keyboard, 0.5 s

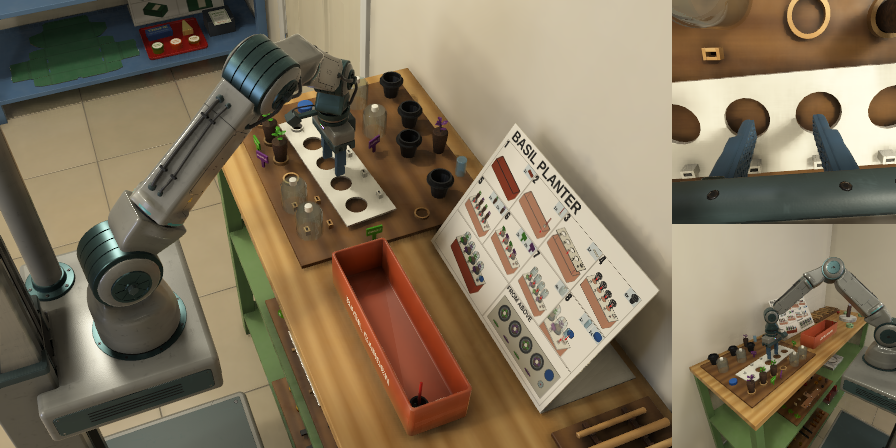R -22 1121 1244, -1 100 0, -43 0 90, 51. Base. Camera 1174, -1 73 69, 100 1 0

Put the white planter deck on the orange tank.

> a1 f27
